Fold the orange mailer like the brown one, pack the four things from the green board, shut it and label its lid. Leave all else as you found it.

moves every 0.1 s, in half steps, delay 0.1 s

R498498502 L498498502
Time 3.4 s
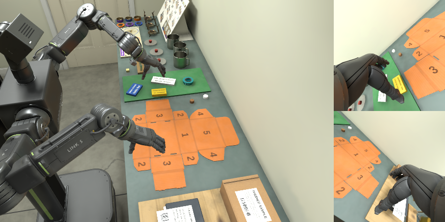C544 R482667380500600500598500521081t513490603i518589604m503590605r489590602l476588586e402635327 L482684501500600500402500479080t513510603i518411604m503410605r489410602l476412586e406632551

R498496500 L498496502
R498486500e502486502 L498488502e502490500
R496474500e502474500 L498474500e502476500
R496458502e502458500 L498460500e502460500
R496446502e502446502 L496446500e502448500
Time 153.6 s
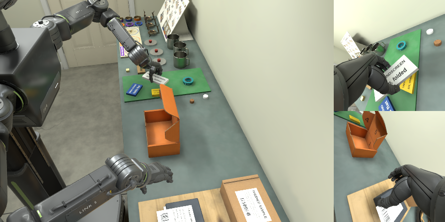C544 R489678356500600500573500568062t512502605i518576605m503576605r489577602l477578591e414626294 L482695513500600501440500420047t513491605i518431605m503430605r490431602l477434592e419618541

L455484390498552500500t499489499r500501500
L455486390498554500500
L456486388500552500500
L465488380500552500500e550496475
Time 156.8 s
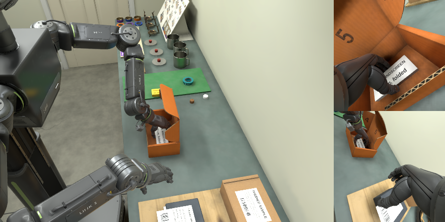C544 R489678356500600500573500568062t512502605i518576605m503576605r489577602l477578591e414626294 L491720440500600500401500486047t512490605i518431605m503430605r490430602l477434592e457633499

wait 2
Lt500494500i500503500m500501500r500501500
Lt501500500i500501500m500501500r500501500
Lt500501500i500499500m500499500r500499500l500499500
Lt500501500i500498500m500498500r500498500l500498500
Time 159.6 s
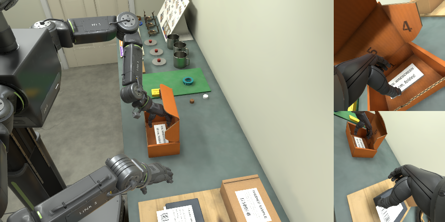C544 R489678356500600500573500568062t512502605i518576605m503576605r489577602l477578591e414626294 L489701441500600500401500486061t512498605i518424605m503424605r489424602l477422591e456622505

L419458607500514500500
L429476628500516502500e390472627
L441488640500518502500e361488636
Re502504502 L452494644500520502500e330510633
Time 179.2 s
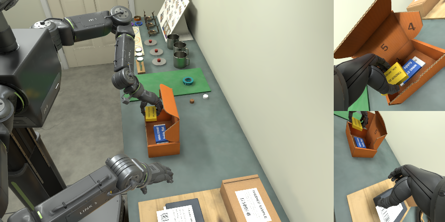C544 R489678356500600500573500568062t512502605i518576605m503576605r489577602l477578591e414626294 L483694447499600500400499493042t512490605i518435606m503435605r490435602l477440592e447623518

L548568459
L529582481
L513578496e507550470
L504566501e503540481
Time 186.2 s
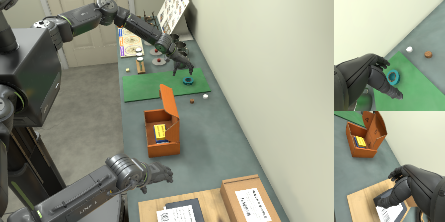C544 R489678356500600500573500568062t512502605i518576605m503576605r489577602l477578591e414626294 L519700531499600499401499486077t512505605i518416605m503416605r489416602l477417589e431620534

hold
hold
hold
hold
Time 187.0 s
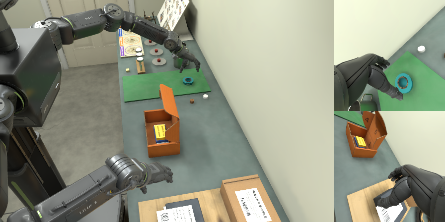C544 R489678356500600500573500568062t512502605i518576605m503576605r489577602l477578591e414626294 L527702537500600500401500486077t512505605i518415605m503416605r489416602l477417588e437625529

L496572499
L496562499
L496554499
L496538499
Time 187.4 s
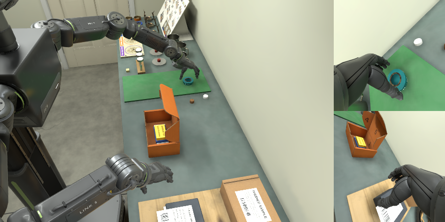C544 R489678356500600500573500568062t512502605i518576605m503576605r489577602l477578591e414626294 L527713537500600499401500486077t512505605i518415605m503416605r489416602l477417588e439633525

hold
hold
Lt500498500i499504500m500503500r500502500l500503501
Lt500493500i499509500m500509500r500508500l500507503
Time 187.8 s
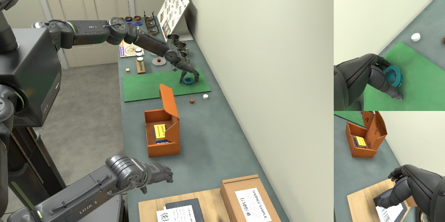C544 R489678356500600500573500568062t512502605i518576605m503576605r489577602l477578591e414626294 L526718537500600500401500486077t512505605i518415605m503416605r489416602l477417588e440637523

Lt500489500i500513500m500512500r500512500l500511503
Lt500490499i500512500m500512500r500512500l499512501
Lt500491499i500512500m500512500r500512500l499504500
Lt500502500i500501500m500505500r500505500
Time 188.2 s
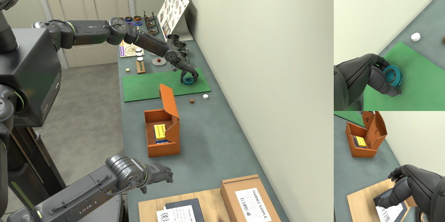C544 R489678356500600500573500568062t512502605i518576605m503576605r489577602l477578591e414626294 L526718537500600500401500486056t512496605i518428605m503427605r489427602l477429593e440637523

Lt500497500i500501500m500499500r500504500l500500499
Lt501491500i500502500m500498500
Lt501485500i500505500m500499500
Lt501488500m500502500
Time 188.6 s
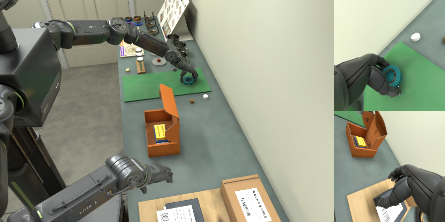C544 R489678356500600500573500568062t512502605i518576605m503576605r489577602l477578591e414626294 L526718537500600500401500486053t512495604i518429605m503430605r489433602l477432591e440637523

Lt500489500i500508500m500504500r500502500l500502500
L498486498
L498472498
L498444500
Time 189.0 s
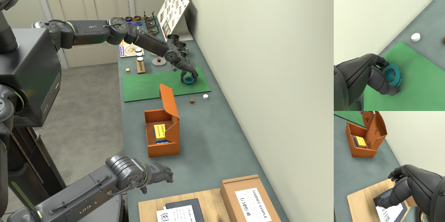C544 R489678356500600500573500568062t512502605i518576605m503576605r489577602l477578591e414626294 L527718537500600500401500486051t512493605i518429605m503430605r489435602l477434591e440637523

L496424501e489440528
L496434499
hold
hold
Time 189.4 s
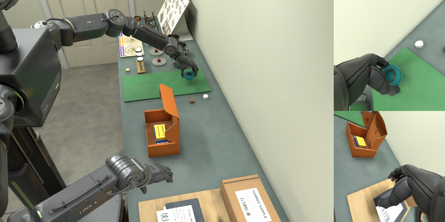C544 R489678356500600500573500568062t512502605i518576605m503576605r489577602l477578591e414626294 L527708537500600500401500486051t512493605i518429606m503430606r489435602l477434591e438629527

hold
hold
hold
hold
hold
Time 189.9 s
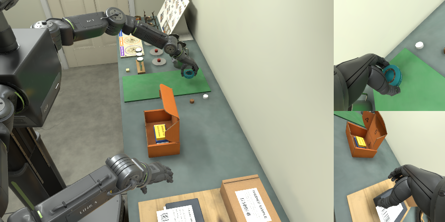C544 R489678356500600500573500568062t512502605i518576605m503576605r489577602l477578591e414626294 L526707537500600500401500486051t512493605i518429606m503430606r489435602l477434591e438628527

L496496499
hold
hold
L498496498
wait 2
L469478471e476468524
L440458443e446452550
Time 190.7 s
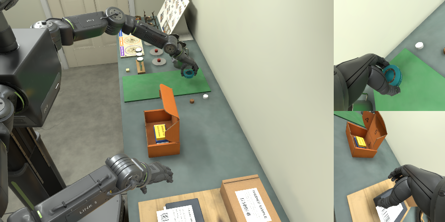C544 R489678356500600500573500568062t512502605i518576605m503576605r489577602l477578591e414626294 L526707537500600500401500486051t512493605i518429606m503430606r489435602l477434591e438627528

L411444418
L399442406
L393448399
L393460395
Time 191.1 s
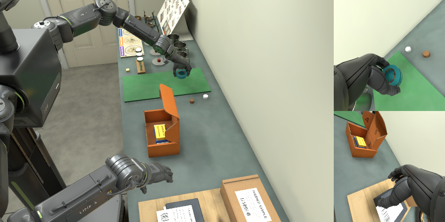C544 R488678356500600500573500568062t512502605i518576605m503576605r489577602l477578591e414626294 L514699526500600500401500486051t512493605i518429606m503430606r489435602l477434591e428620536

L392472393
L392478393
L388484393
L388484393e466500514
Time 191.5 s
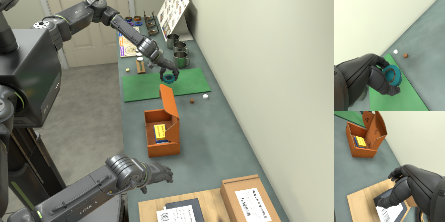C544 R489678356500600500573500568062t512502605i518576605m503576605r489577602l477578591e414627294 L498695509500600500401500486051t512493605i518429606m503430606r489435602l477434591e417619542

L386484394e479500508
L390486393t502489499i499507499
L399488387
L414488379
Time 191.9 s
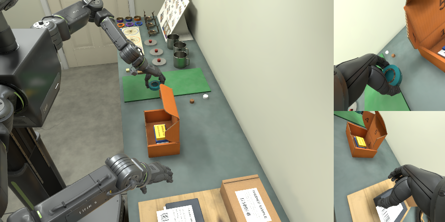C544 R489678356500600500573500568062t512502605i518576605m503576605r489577602l477578591e414626294 L481693493501600500401501486051t513493605i518429605m503430606r489435602l477434591e412619543

L443492368e592510458
L474494358e627506435
L501496354t499489500e647508410
L520500355e649502389
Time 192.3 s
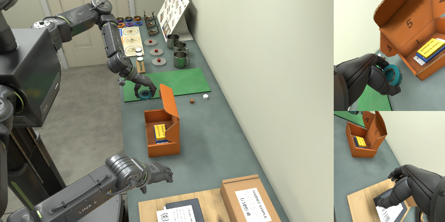C544 R489678356500600500573500568062t512502605i518576605m503576605r489577602l477578591e414626294 L473692473500600500401500486051t514493604i517429605m503430606r489435602l477434591e423621539

L537504360e644482372
L551510371e629466364
L566516387e605468368
L575526404
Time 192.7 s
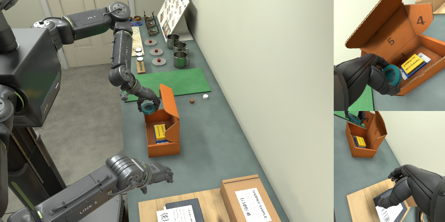C544 R489678356500600500573500568062t512502605i518576605m503576605r489577602l477578591e414626294 L479693452500600500401500486051t512493605i517429605m503430606r489435602l477434591e446619521

L567548430
L549568457
L529574481
L515566495e508542474
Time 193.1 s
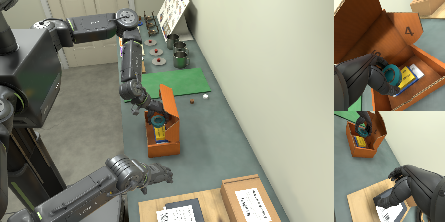C544 R489678356500600500573500568062t512502605i518576605m503576605r489577602l477578591e414626294 L489700440499600500401499486051t512493605i517429605m503430606r489435602l477434591e456620505

L505552503
L501538504
L498522502
L498512502
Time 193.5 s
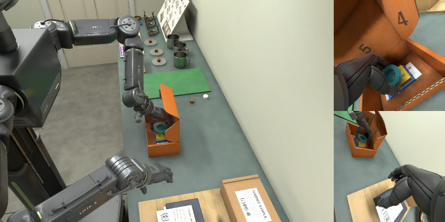C544 R489678356500600500573500568062t512502605i518576605m503576605r489577602l477578591e414626294 L491708440500600500401500486051t512493605i517429605m503430606r489435602l477434591e457626502

hold
hold
hold
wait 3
L499500504
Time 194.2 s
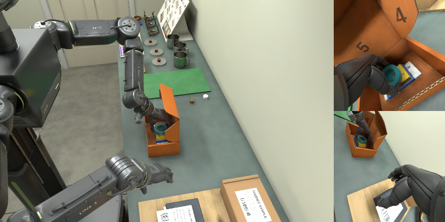C544 R489678356500600500573500568062t512502605i518576605m503576605r489577602l477578591e414626294 L491710440500600500401500486051t512493605i517429605m503430606r489435602l477434591e457627502

hold
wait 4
L498502502
hold
L498504502
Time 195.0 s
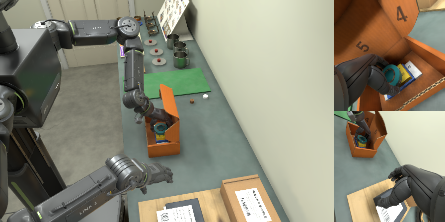C544 R489678356500600500573500568062t512502605i518576605m503576605r489577602l477578591e414626294 L491710440500600500401500486051t512493605i517429605m503430606r489435602l477434591e457627502

L498504502
L498506502
L498506502
L498498502
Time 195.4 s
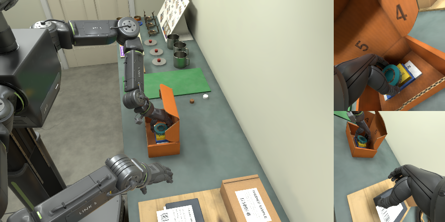C544 R489678356500600500573500568062t512502605i518576605m503576605r489577602l477578591e414626294 L491711440500600500401500486051t512493605i517429605m503430605r489435602l477434591e457627502

hold
hold
hold
hold
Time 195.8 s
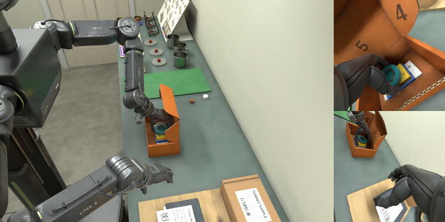C544 R489678356500600500573500568062t512502605i518576605m503576605r489577602l477578591e414626294 L491710440500600500401500486050t512493605i517430605m503430605r489435602l477434591e457627502

hold
Lt500491499i500506500m501503499
Lt500496500i500502500m500501500
Lt500501500i500499500m500499500
Lt500501500r500499500l500499500
Lt500502500i500498500m500498500r500497500l500497500
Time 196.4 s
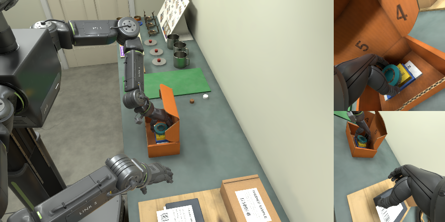C544 R489678356500600500573500568062t512502605i518576605m503576605r489577602l477578591e414626294 L491710440500600500401500486052t512494604i518429605m503430605r489435602l477434591e457627502

Lt500502500i500498500m500497500r500496500l500496500
Lt500504500i500495500m500495500r500494500l500494500
Lt500507500i500492500m500491500r500486500l500491499
Lt500505500m500493500l500491498
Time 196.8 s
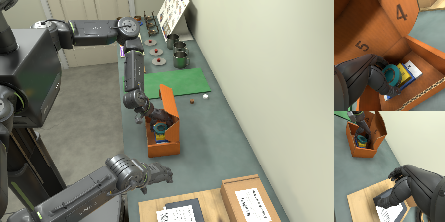C544 R489678356500600500573500568062t512502605i518576605m503576605r489577602l477578591e414626294 L491710440500600500401500486058t512497605i518426605m503426605r489431602l477429591e457627502

hold
R500498502 Li500499500
R521498503500512500500
R547498504500526500500 L498498500l500500501
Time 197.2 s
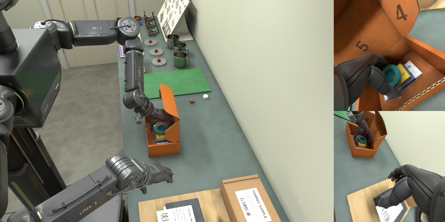C544 R489678356500600500573500568062t512502605i518576605m503576605r489577602l477578591e414626294 L491710440500600500401500486069t512502604i518419605m503420605r489419602l477421590e457627502

R552498505500530500500 Lt501500500
L498496500
Ll500498499
Ll500498499
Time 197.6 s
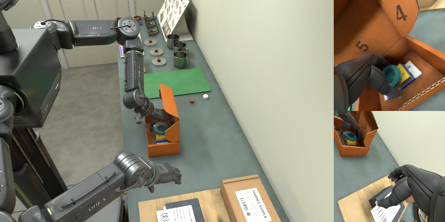C544 R495678356499600500581500559062t512502605i518576605m503576605r489577602l477578591e418628296 L491710440500600500401500486070t513502605i518419605m503420605r489419602l477421590e457627502

L496496503
L496494503
L496474503
L494448501
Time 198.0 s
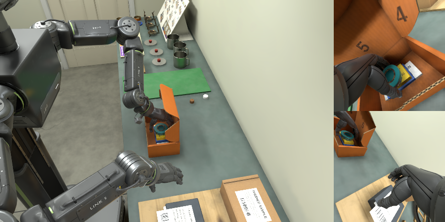C544 R496678356500600500582500558062t512502605i518576605m503576605r489577602l477578591e419628296 L491710440500600500401500486069t513502605i518419605m503420605r489419602l477419589e457627502

R498498502 L482422511500502500500e492454526
L462410525500504500500e483444542
L440420553500508500500e464444571
L420438579500512500500e443456595
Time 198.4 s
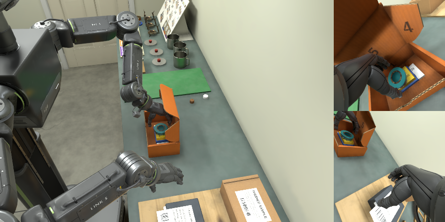C544 R496678356500600500582500558062t512502605i518576605m503576605r489577602l477578591e419628296 L489700442500600500401500486070t513502605i518419605m503420605r489419602l477419589e455621506

L419460607500516500500e415464616
L428478626500520500500
L443488638500522502500e356498641
L454494644500526502500i500501500m500501500r500501500l500501501e323516636
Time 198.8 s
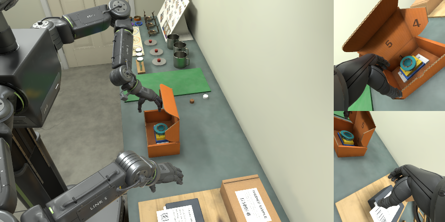C544 R496678356500600500582500558062t512502605i518576605m503576605r489577602l477578591e419628296 L478692455501600500400501494070t513502605i518419605m503420605r489419602l477419589e444615522

L474490644500530502500e305528619
L494484643500538500500t500499500i500502500
L522472630502544500500t500496501i500503501r500501500
L548462612502548498500t500499500i500502500
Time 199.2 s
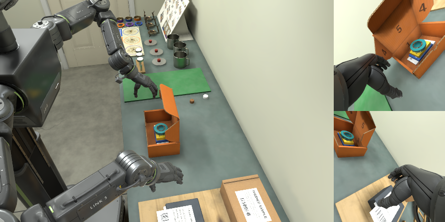C544 R496678356500600500582500558062t512502605i518576605m503576605r489577602l477578591e419628296 L473691477499600499400499510068t513501605i518420605m503420605r489420602l477420590e417618542

L567454594502550498500t500497500i500503500r500502500l500501500
L577450582500552498500t500501500i500501500m500501500r500501500l499500500
L581448579500552498500t500499500i500501500r500502500l500501501
L580446575500552498500t500495500i500504500m500502499
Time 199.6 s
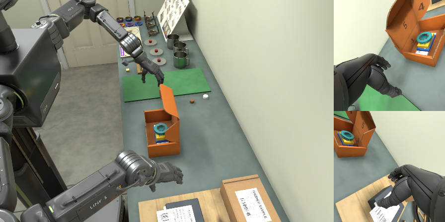C544 R496678356500600500582500558062t512502605i518576605m503576605r489577602l477578591e419628296 L481685494499600500406499535064t513499605i518423605m503421605r489421602l477421590e404616546

L560456557499542496500t500501500i500501500m500500499
L536470532t500497500i500502500m500502500
L514486512t500501499i500498500
hold
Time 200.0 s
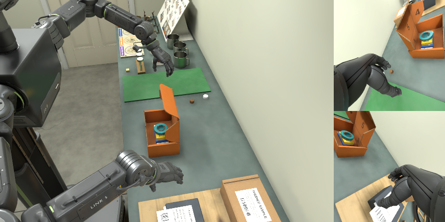C544 R496678357500600500582500558062t512502605i518576605m503576605r489577602l477578591e419628296 L492679504500600500417500556062t513498605i518425605m503422605r489423602l477423591e407614545

hold
L498498498500500500500t500501500
hold
hold
B493501508
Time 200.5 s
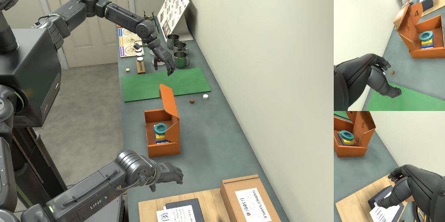C544 R496678356500600500582500558062t512502605i518576605m503576605r489577602l477578591e419628296 L493678504500600500418500557062t513498604i518424605m503423605r489423602l477423591e408614545

B480503524
B467504541
B462505548
B466505542
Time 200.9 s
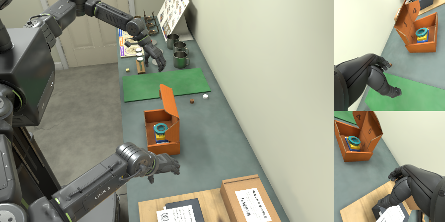C544 R492678367499600500577500564062t512502605i518576605m503576605r489577602l477578591e419628300 L477678514500600500414500550062t513498604i518424605m503423605r489423602l477423591e392614548

L498500500 B479503525
hold
hold
hold
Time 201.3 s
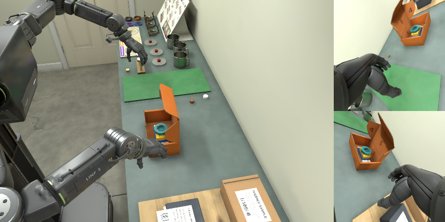C544 R485677377500600500573500569062t512502605i518576605m503576605r489577602l477578591e419628306 L461678522501600500411501545062t513498604i518424605m503424605r489423602l477423591e373614550

hold
hold
hold
hold
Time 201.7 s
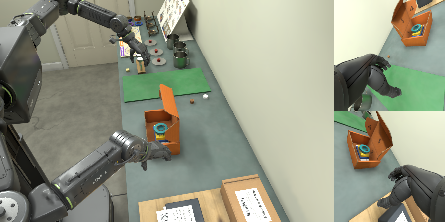C544 R487678376500600500573500569062t512502605i518576605m503576605r489577602l477578591e419628305 L463678522500600500411500545062t513498604i518424605m503424605r489423602l477423591e373614550

hold
hold
hold
hold
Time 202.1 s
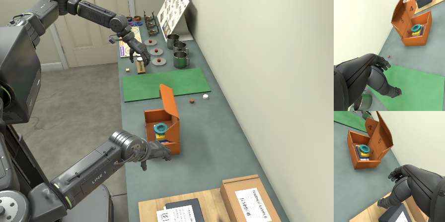C544 R487678376500600500573500569062t512502605i518576605m503576605r489577602l477578591e419628306 L464678522500600500411500545062t513498604i518424605m503424605r489423602l477423591e373614550

R496496502502500498500 L498496496498502498500
R508492516514496494500 L517492475490506490500
R523490531526490487500 L539488451479514481500
R533486543535486481500 L556484432473518471500
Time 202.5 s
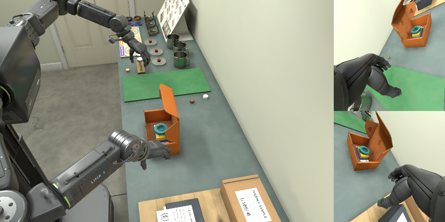C544 R488677378501600503572497569062t512502605i518576605m503576605r489577602l477578591e419628306 L464677520502600497412503547062t513498604i518424605m503424605r489423602l477423591e374614550

R535482549539484479500 L562482422469522467500
R536482551543486479500 L564480420467522465500
R536480553543486477500 L564480418465522465500
R536482553543486477500 L566482418465522465500
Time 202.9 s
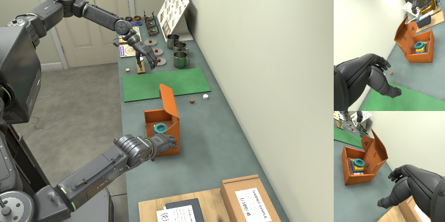C544 R494675386510596524565475572062t512502605i518576605m503576605r489577602l477578591e420631307 L475675508517597480420525554062t513498604i518424605m503424605r489423602l477423591e380616549

R538482553543486477500 L566482418465520465500
R540482551543486477500 L566482418465522463500e555592470
R540482553543486477500 L566482418465522463500e551606462
R540484553543486477500 L566484418465522463500e555616450
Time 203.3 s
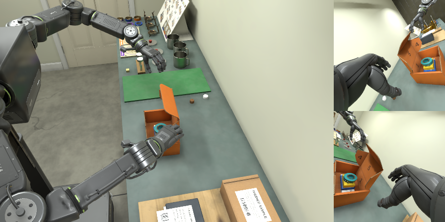C544 R500672395518587547554452569062t512502605i518576605m503576605r489577602l477578591e423638311 L486672495530587461434549557062t513498604i518424605m503424605r489423602l477423591e388625546

R538488555543486477500 L564486418465520465500e558620436
R532500563539488479500 L557498414469518469500e558616426
R522514571533490481500 L549514412473514475500e554610418
R510530576524494487500 L535532413e542598421
